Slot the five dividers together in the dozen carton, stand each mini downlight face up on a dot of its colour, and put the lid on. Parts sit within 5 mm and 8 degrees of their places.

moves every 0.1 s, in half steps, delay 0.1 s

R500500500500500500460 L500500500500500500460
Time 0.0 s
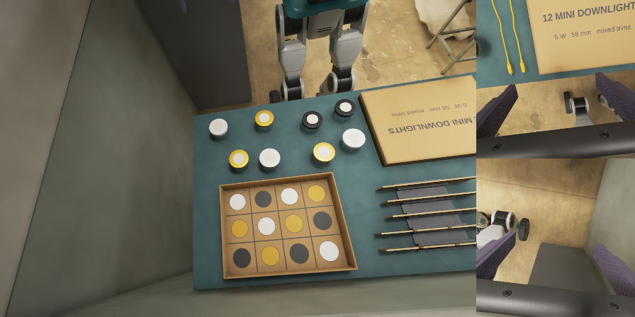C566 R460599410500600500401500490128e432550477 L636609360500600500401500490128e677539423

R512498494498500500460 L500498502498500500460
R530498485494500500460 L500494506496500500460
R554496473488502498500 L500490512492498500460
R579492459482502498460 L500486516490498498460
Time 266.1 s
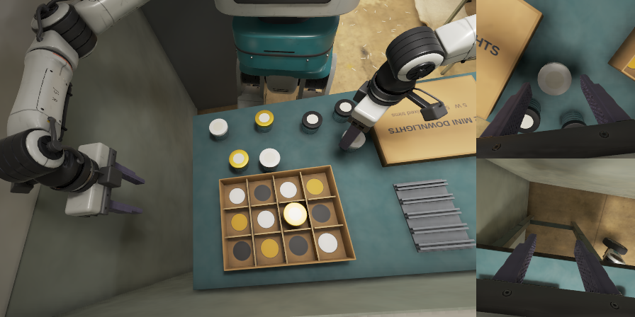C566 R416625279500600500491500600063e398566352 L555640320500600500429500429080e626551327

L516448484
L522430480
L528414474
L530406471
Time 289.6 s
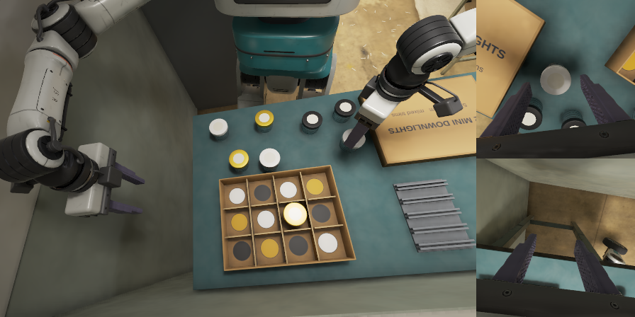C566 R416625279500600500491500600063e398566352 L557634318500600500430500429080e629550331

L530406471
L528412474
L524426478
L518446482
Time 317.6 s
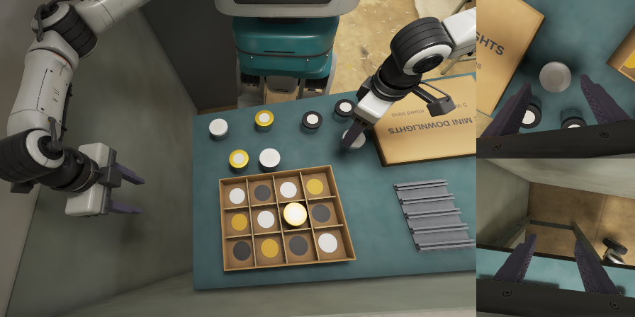C566 R416625279500600500491500600063e398566351 L555638320500600500430500429080e626550328

hold
L500500500
hold
L502498498
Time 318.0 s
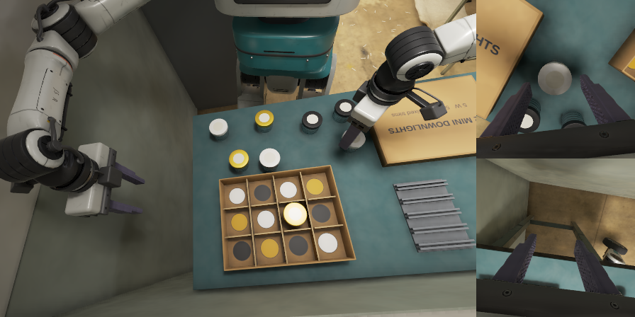C566 R416625279500600500491500600063e398566351 L555641320500600500430500429080e626551327

L506484496
L510468490
L516448484
L522430478
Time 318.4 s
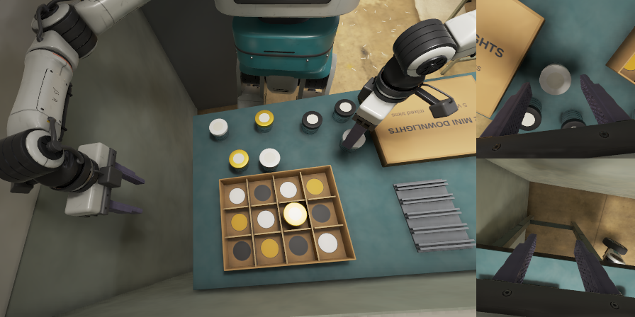C566 R416625279500600500491500600063e398566352 L556636318500600500430500429080e628550329

L526414474e523482536
L528406472e519480534
L528410474e512484526
L524424478e506486516
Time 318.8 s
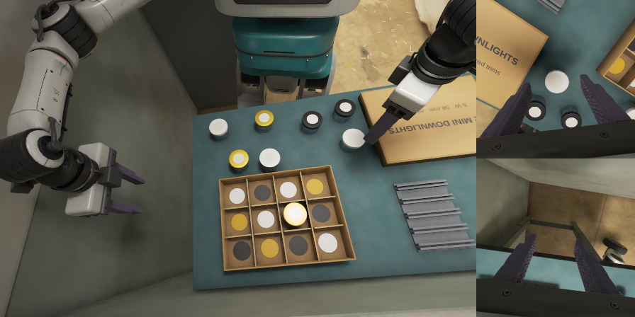C566 R416625279500600500491500600063e398566352 L562617313499600500430499429080e633547337

L518446482
L512464488
L506482494
hold
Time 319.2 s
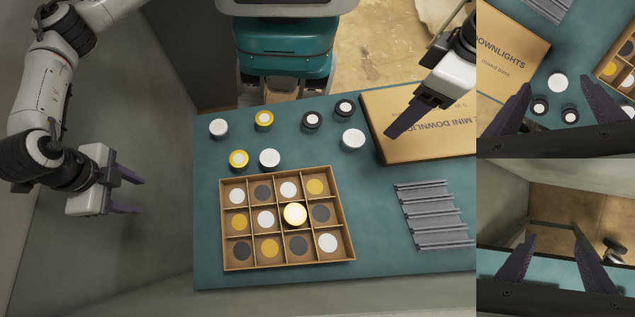C566 R416625279500600500491500600063e398566352 L565606309500600500430500429080e634545340

hold
L494516506
L488534512
L480554520
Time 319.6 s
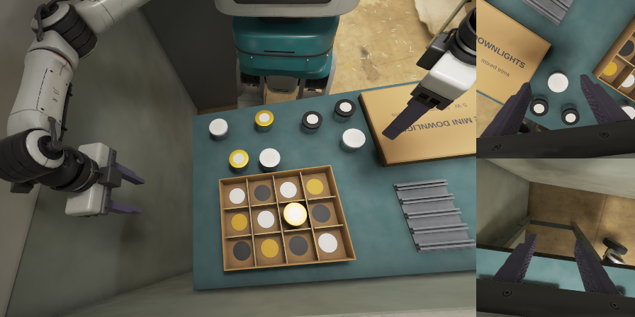C566 R416625279500600500491500600063e398566352 L565608310500600500430500429080e634545339

L472570526
L469584531e482504474
L469592533
L474586526
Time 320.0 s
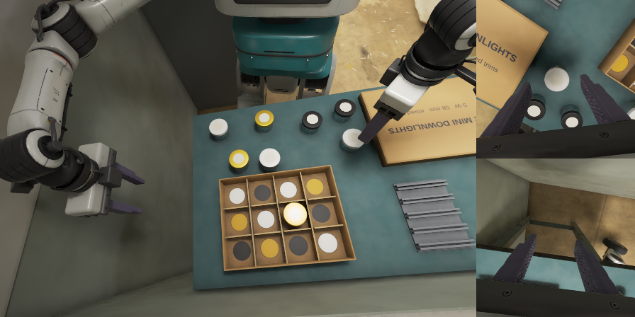C566 R416625279500600500491500600063e398566352 L559624316501600500430501429080e631547335

L480574520
L488556512
L494538506
L498520500
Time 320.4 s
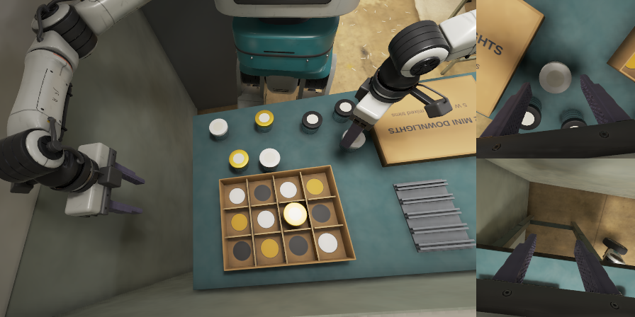C566 R416625279500600500491500600063e398566351 L555639320500600500430500429080e627550328

hold
hold
hold
L500498500500502500500
L502496500
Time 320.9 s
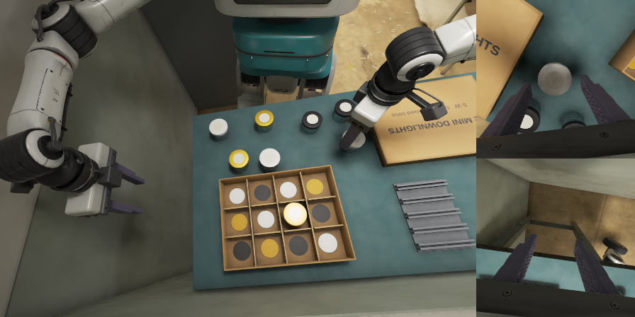C566 R416625279500600500491500600063e398566351 L555641320500600500430500429080e626551327

L504486496
L510470490e510486516
L516448484
L522430480
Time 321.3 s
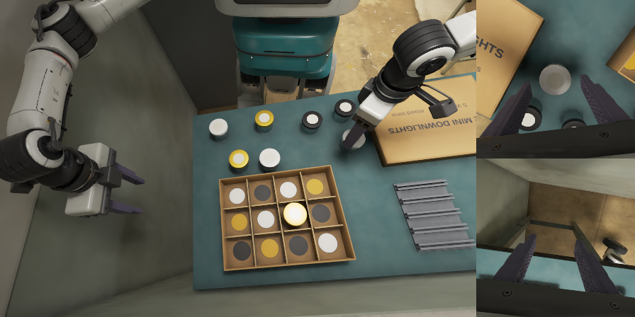C566 R416625279500600500491500600063e398566351 L556636318500600500429500429080e628550329

L528414474
L530406471
L528412474
L524424478e506482518
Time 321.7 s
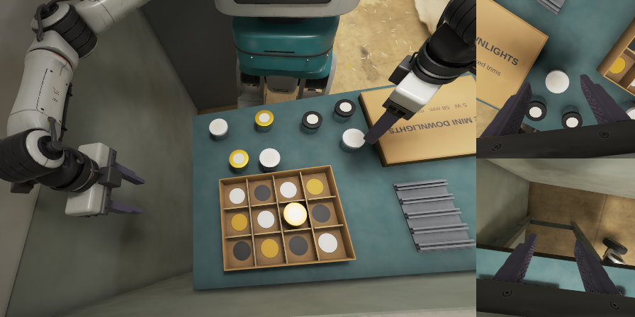C566 R416625279500600500491500600063e398566352 L562617313499600500429500429080e633548337

L518444482
L512464488
L506482494
hold
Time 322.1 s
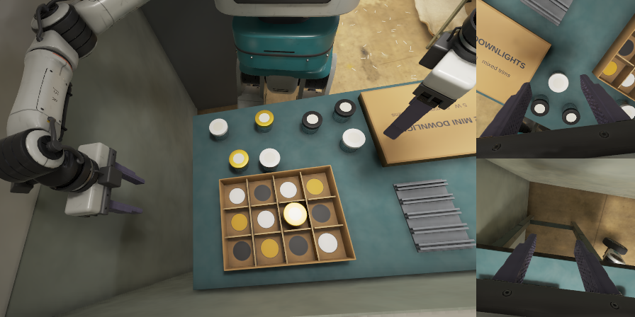C566 R416625279500600500491500600063e398566352 L566606309500600500429500429080e634545340

hold
hold
L494516506
L486534512
L478554520
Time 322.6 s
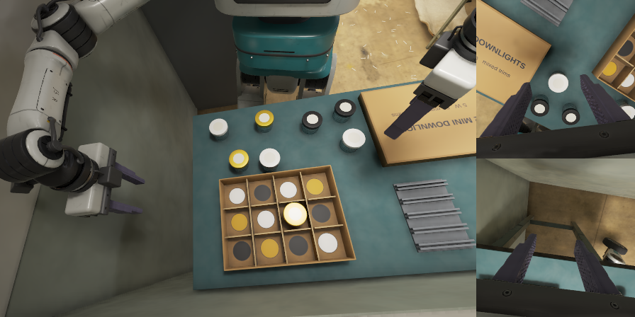C566 R416625279500600500491500600063e398566352 L565607310500600500429500429080e634545339

L474570526
L471584531e484504476
L469592533
L472586526
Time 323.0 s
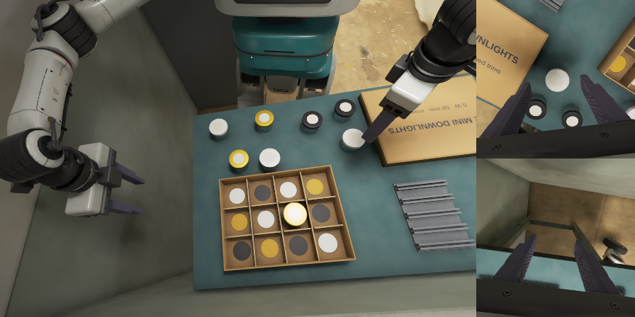C566 R416625279500600500491500600063e398566352 L560622315500600500429501429080e631546335

L480574520
L488556512
L494538506
L498520500
